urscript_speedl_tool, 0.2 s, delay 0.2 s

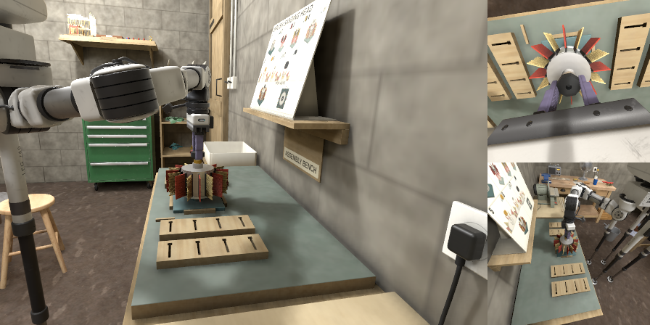R -132 191 865, 0 100 0, -33 0 94, 38. Base. Camera 377, 1 24 97, 100 -3 0

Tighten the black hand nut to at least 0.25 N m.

speedl(in_tool([0.000, 0.000, 0.000, 0.00, -0.01, 2.19]), a=5)
rq_move(189)
set_base([0.000, 0.000, 0.00])
